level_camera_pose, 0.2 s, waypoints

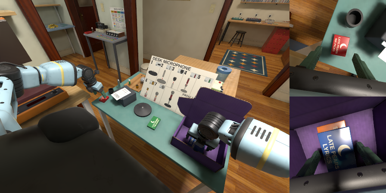R 261 544 263, 12 98 17, 80 1 -60, 90. L -311 519 594, 10 97 21, 90 0 -43, 76. Base. Head 37 42. Camera 1380, 0 67 74, 100 0 0
R565636316512598517580501440090 L422630399510597521590500457076 B500500500 E500500

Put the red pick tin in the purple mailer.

L424635400510597521590500457076
